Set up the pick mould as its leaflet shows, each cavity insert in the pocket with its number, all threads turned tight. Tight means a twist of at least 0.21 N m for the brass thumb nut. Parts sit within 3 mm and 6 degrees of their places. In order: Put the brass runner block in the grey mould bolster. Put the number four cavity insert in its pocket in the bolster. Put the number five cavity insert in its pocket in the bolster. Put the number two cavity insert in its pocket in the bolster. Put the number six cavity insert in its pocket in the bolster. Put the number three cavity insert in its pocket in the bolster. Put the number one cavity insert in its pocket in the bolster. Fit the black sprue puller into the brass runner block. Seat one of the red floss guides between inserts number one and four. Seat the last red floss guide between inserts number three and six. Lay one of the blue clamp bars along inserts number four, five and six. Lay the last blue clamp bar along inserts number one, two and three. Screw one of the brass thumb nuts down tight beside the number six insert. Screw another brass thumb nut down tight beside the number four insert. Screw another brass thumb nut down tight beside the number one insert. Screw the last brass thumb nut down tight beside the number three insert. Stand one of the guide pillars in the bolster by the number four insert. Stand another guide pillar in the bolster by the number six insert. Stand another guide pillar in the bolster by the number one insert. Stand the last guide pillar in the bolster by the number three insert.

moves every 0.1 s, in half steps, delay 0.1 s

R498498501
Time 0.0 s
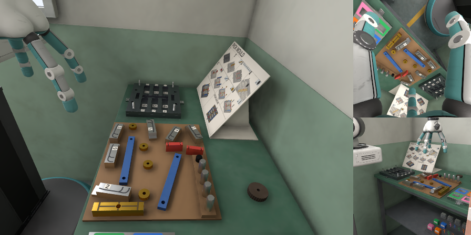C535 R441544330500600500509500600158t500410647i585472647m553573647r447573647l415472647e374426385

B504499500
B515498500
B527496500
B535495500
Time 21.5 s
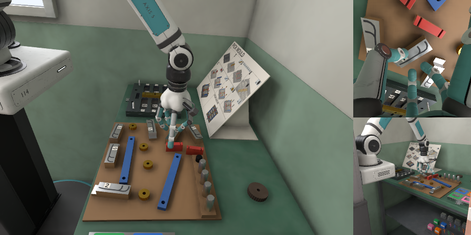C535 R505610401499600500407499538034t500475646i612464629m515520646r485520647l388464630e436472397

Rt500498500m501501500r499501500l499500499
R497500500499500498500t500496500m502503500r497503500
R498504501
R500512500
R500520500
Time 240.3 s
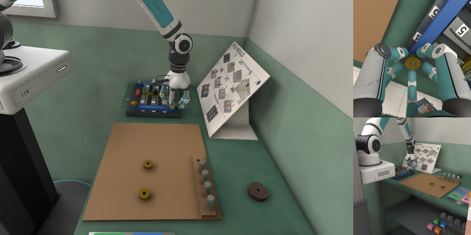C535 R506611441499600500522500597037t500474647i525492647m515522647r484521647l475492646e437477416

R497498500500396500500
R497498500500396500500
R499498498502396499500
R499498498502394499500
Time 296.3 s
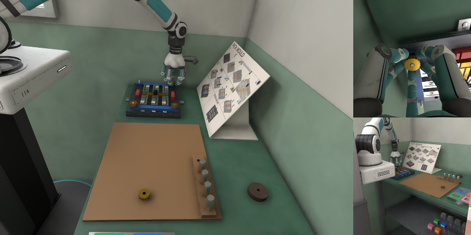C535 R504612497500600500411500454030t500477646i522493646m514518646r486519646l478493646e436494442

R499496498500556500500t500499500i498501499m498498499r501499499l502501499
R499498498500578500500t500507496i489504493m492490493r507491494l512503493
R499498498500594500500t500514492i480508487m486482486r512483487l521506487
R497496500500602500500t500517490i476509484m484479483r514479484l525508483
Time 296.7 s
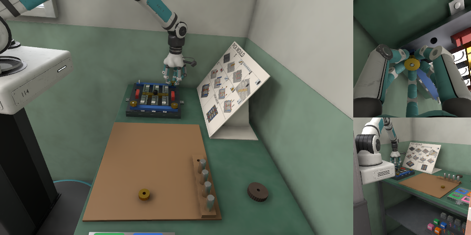C535 R504612496500600500400500493026t500479645i520493646m513516646r488517646l480494646e436494442

R497496500499604498500r514479485l525508484
R499494498499602498500
R499494498500602500500i476509484
R499494498502602499500l524508484
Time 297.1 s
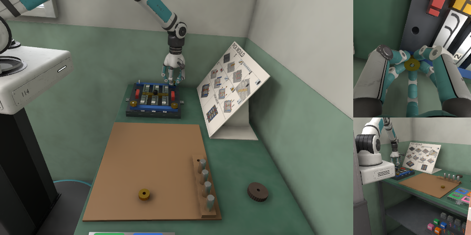C535 R504612497500600499423500564023t500480644i519493645m512515645r490516645l481494645e436494442

R499494498502602499500
R499494498500604500500
R499494498500604500500
R497494500500602500500
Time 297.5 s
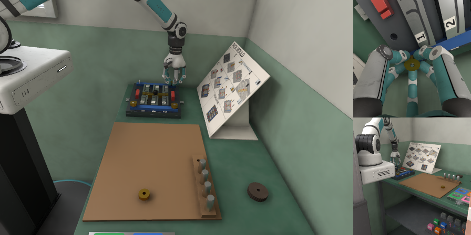C535 R504612497500600500490500599023t500480644i519492645m512515645r490517645l481494645e436494442

R497494500500602500500
R499494498500602500500
R499494498500602500500
R497494500500604500500
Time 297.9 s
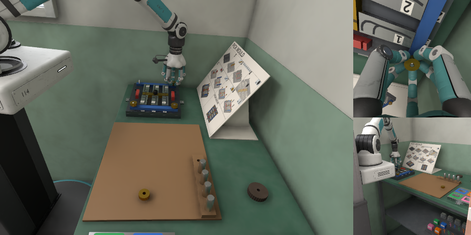C535 R504612497500600500562500579023t500480644i519492645m512515645r490516645l481494645e436494442

R497494500500602500500i477511484r512479485
R497494500499586498500
R499494498499568498500
R499494498502540499500t500513493i479509487m486483487r510482488l521508487
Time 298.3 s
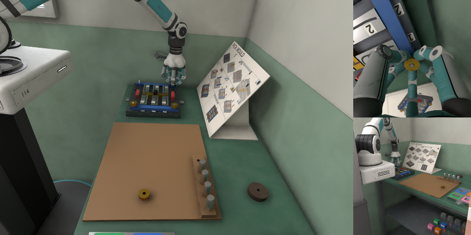C535 R504612497500600499598500518023t500480644i519493645m512515645r489516645l481494645e436494442

Rt500511494i482507489m488485489r509484490l518507489
hold
Rt500510495i484507490m489486490r508485491l517507490
Rt500507496i488505493m492489493r506489493l513505493
Rt500503499i496502498m497496498r502496498l505502498
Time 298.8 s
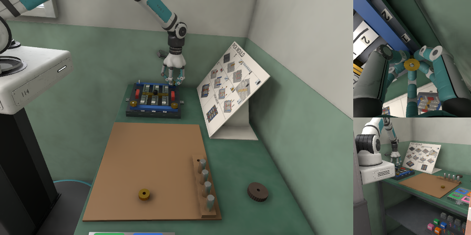C535 R504612497500600500600500501024t500480645i519493645m512515645r488516645l481494646e436494442

R496494498500498500500t500500499i501500500m500501500r500501500l500500499
R496494498500492500500t500499500l500500499
R499496498500484500500m500500499l500500499
R499496498500466500500t500499500i500500499m500500499r500500499l499500500
R498498497500444500500i501500500m501501500
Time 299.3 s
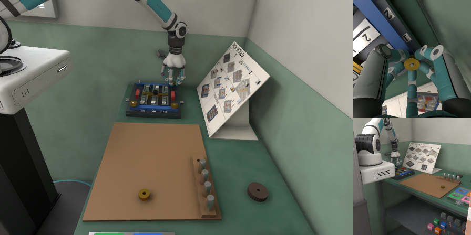C535 R504612497500600500600500507028t500478645i521493646m512517646r488518646l479493646e436494442

R496498498500422500500m501501500r499501500
R496498498500406500500
R497498500500398500500
R499498498500396500500
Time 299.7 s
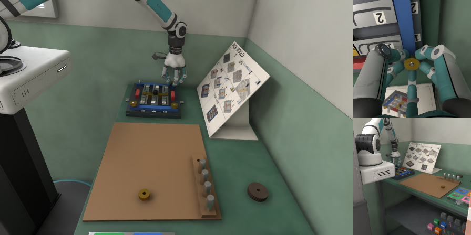C535 R504612497500600500581500558029t500477645i521493645m513518646r487518645l478493646e436494442

R498498497500398500500t500501500
R498498497500398500500
R499496498500398500500
R499496498500398500500
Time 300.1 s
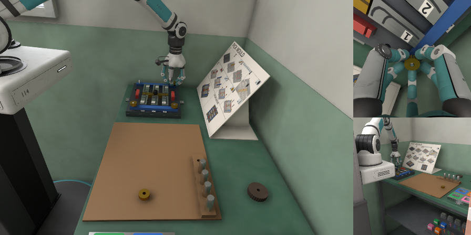C535 R504612496500600500518500598029t500478645i522493646m513518646r487519645l478493646e436494442

R497498500500396500500
R497498500500396500500
R497498500500398500500
R498498497500398500500
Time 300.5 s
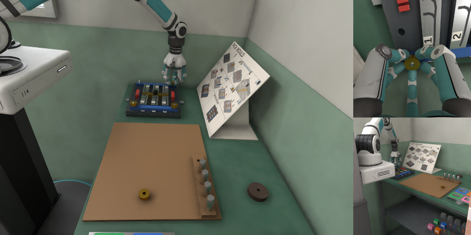C535 R504612497500600500444500583029t500478645i522493646m513518646r487519645l478493646e436494442

R498498497500398500500
R499496498500398500500
R497496500502398499500
R497498500502400499500
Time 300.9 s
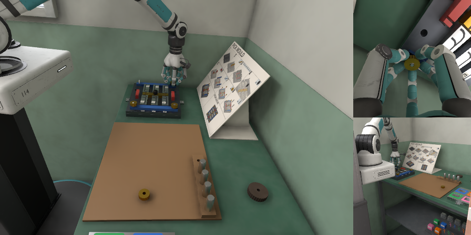C535 R504612496500600499402500520029t500478645i522493646m513518646r487519645l478493646e436494442

R498498497500412500500
R498496497500430500500
R499496498500462500500
R497498500500488500500
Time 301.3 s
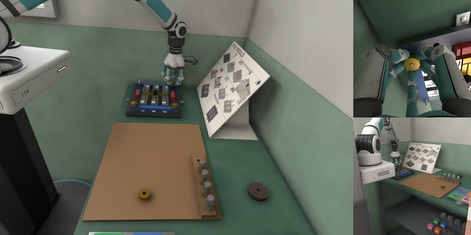C535 R504612496500600500410500457029t500478645i522493646m514518646r487519645l478493646e436494442

hold
hold
Rt500499502i500500501m500500501r499501501l500500501
R498496497500502500500t500502502i497501501m498498501r501498501l503501501
R498496497500508500500t500503501m498497501
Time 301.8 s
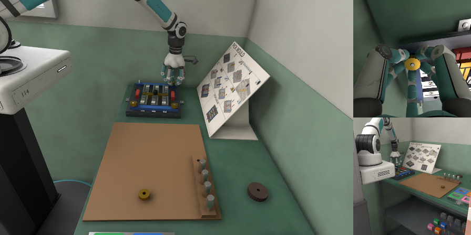C535 R504612497500600500412500452030t500478646i522493646m514519646r487519646l478493646e436494442

R499498498500516500500r502497500
R499498498500534500500t500506497i492503496m495494496r504494497l508503496
R499498498500556500500t500511494i485505491m491488491r508488492l515504491
R499498498502580499500
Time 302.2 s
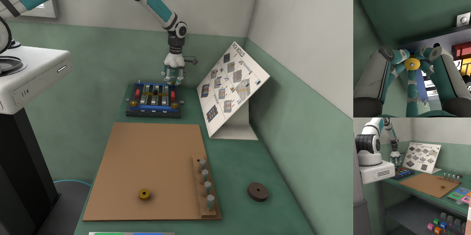C535 R504612497500600500406500465026t500479647i520493647m513517647r488518647l480494647e436494442

R497496500502596499500t500508495i488504493m492490493r506491494l512503493
R496496498500600500500t500508495r507490494
R499496498500602500500t500510494i486504492m491489492r507489493l514504492
R499496498500602500500t500512494i484505491m489487491r509487492l517505491
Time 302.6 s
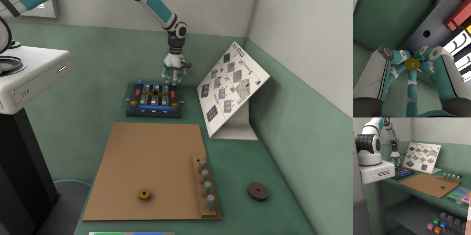C535 R504612497500600500405500530025t500480646i519494646m512516646r488517645l481494646e436494442

R499494498500602500500t500514493i481506489m488485489r511485490l519505489
R497494500500602500500t500514492i480507488m487484488r511484489l520506488
R497496500500604500500
R497494500500604500500i481506488r511485489l519505488
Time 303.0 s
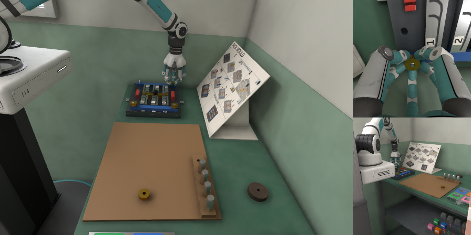C535 R504612497500600500452500588024t500480646i519494646m512516646r488516645l482494646e436494442

R497494500500602500500t500513493l519505489
R497494500500602500500
R497494500500602500500
R499494498500602500500
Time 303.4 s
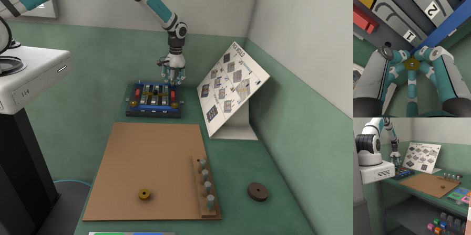C535 R504612497500600500527500596024t500480646i519494646m512516645r488516645l482494646e436494442

R499494498499602498500
R497494500499604498500
R497494500502600499500
R499494498502586499500
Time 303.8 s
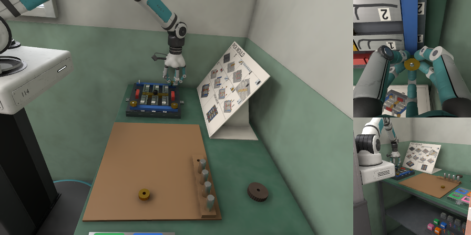C535 R504612497500600499587500550024t500480646i519494645m512516645r488516645l481494646e436494442

R499494498500568500500
R497494500500540500500
Ri481505489m489485489l519507488
hold
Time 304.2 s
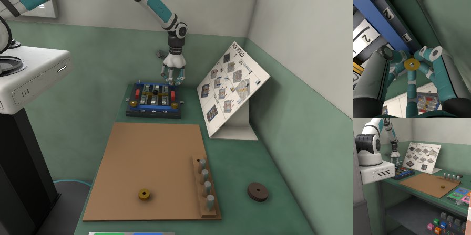C535 R504612497500600499600500502024t500480646i519494645m511516645r488516645l481494646e436494442

hold
Rt500507497i490503495m494492495r506492495l510503495
R499494498500498500500t500499500i499500500m500499500r500499500l501500500
R499494498500492500500i501500500m500501500r500501500l499500500
R499496498502484499500
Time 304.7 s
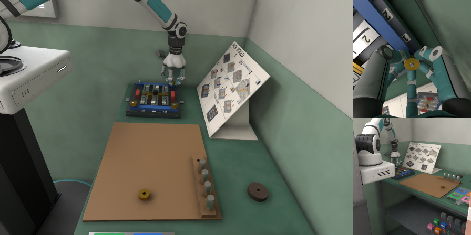C535 R504612497500600499600500503026t500479646i520494646m512517646r487517646l480493647e436494442

R496496498502466499500t500500499i500500499m500500499r500501499l500500499
R498496497500444500500t500499499i501499499m501501499l500500499
R498498497500422500500t500497500i503499500m503502500r498502500l498500499
R499498498500408500500
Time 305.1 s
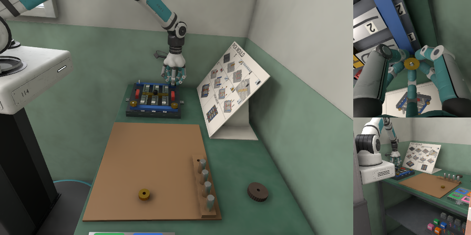C535 R504611497500600500594500535029t500477646i521493645m512518645r487518645l479492646e436494442

R497498500500404500500i502499500r499501500l498500500
R496498498500404500500t500499500i501499500m501501500r500501500l498499500
R498498497500402500500i501499501m501502501r499501501l498499501
R498498497500402500500t500499501
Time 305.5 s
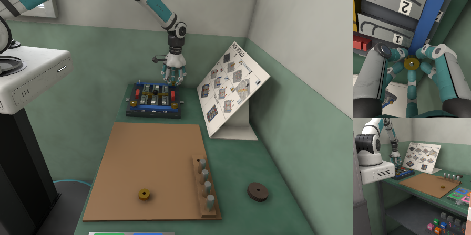C535 R504612497500600500548500588034t500475646i524492646m515520646r486520645l477492646e436494442

R499498498500402500500i501500501r499501501
R497498500500402500500i501500500l499500500
R497496500500402500500t500499500r500501500
R498496497500402500500
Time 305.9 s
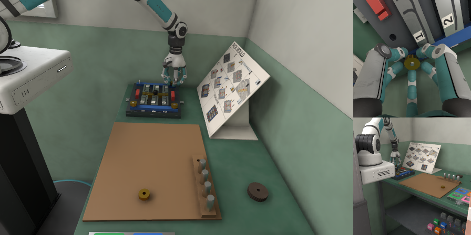C535 R504612497500600500476500597036t500474647i525492647m515521647r485521646l475492647e436494442

R498498497499402498500
R499498498500406500500
R497496500500416500500
R499498498500432500500
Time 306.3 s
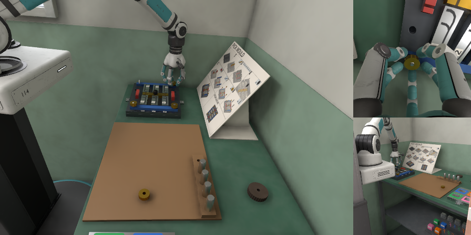C535 R504612497500600500418500558037t500473647i525492646m515521647r485521646l475492646e436494442

R497498500502462499500
R499498498502488499500
R498496497
hold
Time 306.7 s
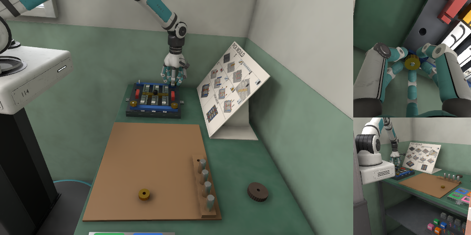C535 R504612497500600500407500536037t500473647i525492646m515521647r485521646l475492646e436494442

Rt500502500i499500500m499499500r501499500l501501500
Rt500505500i496501500m497496500r503496500l504502500
R499498498500502500500t500505500
R499498498500506500500t500505500i495502500m497496500r503496500l505501500
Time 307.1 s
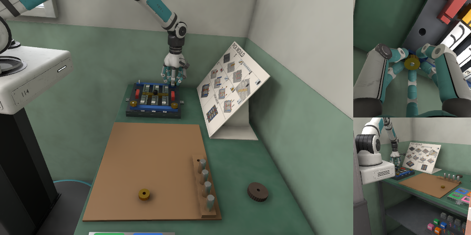C535 R504612497500600500407500537032t500476647i523492647m514519647r486520647l477493647e436494442

R496498498500510500500t500504500i495502500m498497500r502496500l505501500
R496496498500520500500t500504498i495502497m496495497r503495497l506501497
R497498500500534500500t500511494i486505491m490487491r509487491l515505491
R499498498500552500500t500512493i485505491m490487491r510487491
